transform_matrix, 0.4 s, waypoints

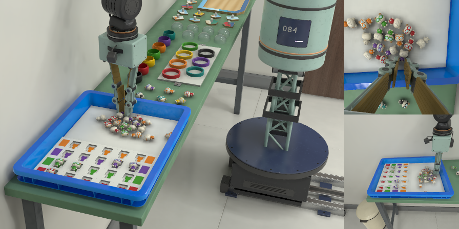R 858 -450 39, -1 0 -100, -20 -98 0, 15. Camera 2162 66 847, -83 -23 -51, -28 96 3
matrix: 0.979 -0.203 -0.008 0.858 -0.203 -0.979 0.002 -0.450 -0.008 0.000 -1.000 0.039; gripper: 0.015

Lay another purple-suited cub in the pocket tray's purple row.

matrix: 0.996 -0.086 -0.004 0.898 -0.086 -0.996 -0.001 -0.483 -0.003 0.002 -1.000 0.079; gripper: 0.012
